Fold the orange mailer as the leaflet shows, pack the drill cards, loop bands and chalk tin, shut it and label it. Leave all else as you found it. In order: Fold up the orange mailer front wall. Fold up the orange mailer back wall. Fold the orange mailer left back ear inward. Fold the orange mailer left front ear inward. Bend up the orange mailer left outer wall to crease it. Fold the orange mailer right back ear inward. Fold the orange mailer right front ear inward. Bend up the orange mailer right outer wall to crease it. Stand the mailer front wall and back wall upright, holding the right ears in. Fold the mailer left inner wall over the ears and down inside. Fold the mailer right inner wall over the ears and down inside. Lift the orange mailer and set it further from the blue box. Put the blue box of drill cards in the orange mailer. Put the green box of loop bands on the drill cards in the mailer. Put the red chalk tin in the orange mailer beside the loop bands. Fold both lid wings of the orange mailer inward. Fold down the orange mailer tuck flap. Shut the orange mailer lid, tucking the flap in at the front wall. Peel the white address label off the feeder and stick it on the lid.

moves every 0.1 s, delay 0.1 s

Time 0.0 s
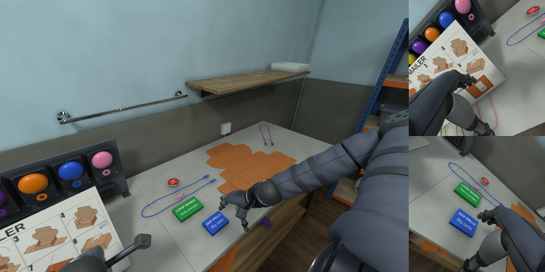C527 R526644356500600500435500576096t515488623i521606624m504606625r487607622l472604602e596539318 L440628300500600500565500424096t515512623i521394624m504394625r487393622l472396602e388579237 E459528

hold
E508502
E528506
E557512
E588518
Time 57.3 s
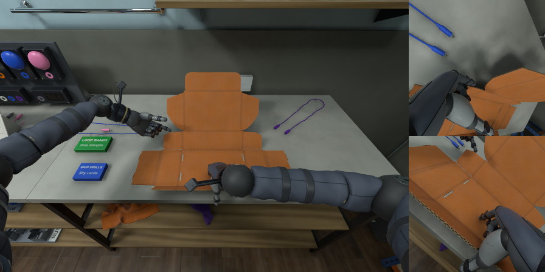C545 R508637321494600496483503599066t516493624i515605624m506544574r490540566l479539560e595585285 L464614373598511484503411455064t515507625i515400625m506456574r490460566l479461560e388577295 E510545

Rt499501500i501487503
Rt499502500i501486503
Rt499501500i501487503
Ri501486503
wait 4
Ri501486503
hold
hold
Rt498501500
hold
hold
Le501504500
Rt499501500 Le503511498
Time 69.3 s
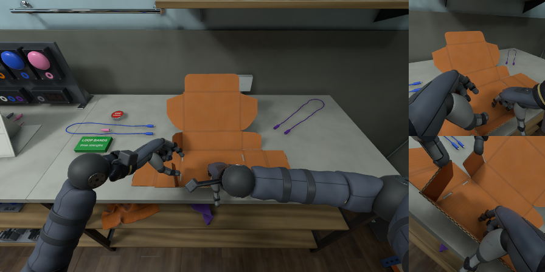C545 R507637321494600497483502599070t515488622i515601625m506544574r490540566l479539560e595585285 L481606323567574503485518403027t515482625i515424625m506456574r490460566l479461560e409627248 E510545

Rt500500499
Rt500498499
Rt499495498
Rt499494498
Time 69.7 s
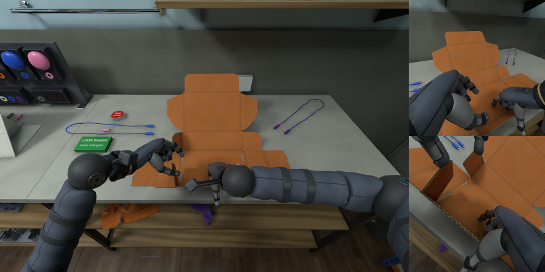C545 R507637321494600497483502599072t515486621i515601625m506544574r490540566l479539560e595585285 L481606323567574503485518403027t515482625i515424625m506456574r490460566l479461560e409627248 E510545

Rt500499500
Rt501504502
Rt501506503
hold
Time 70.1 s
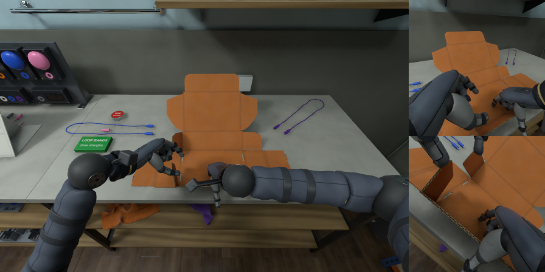C545 R507637321494600497483502598073t514485621i515601625m506544574r490540566l479539560e595585285 L481606323567574503485518403027t515482625i515424625m506456574r490460566l479461560e409627248 E510545

Ri500491502
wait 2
L486497502494497495500t500502500i500498500
L473494503489494491500t500511500i500489500
L469496502487492490500t500513500i500487500
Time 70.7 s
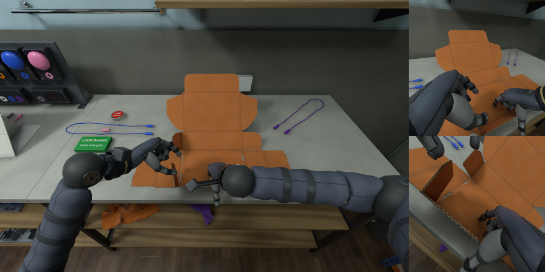C545 R507637321493600497483502598069t515488623i515601625m506544574r490540566l479539560e595585285 L477605324571571501488513402029t515483625i515423625m506456574r490460566l479461560e407627247 E510545

L471500500487492490500
Rt501499500 L473505499488491490500
Rt502499500 L475509499488490491500
Rt500499500 L476512499487490492500
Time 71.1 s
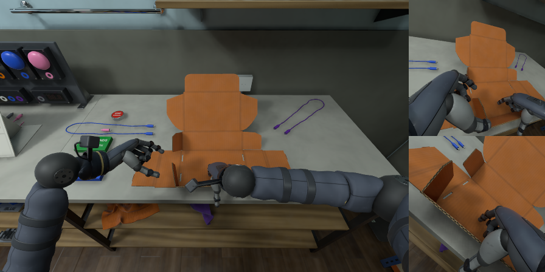C545 R507637321494600497483502598070t516488623i515601625m506544574r490540566l479539560e595585285 L465605324580559499502496400046t515495625i515411625m506456574r490460566l479461560e405625241 E510545

R502506498t499500500 L475514499487490492500e505502483
R502500498 L476514500487490492500
R502494498498500499500t499504501i500490503 L477514500487489492500
R504490499505501501500t500505502i500497501 L477515499488489492500
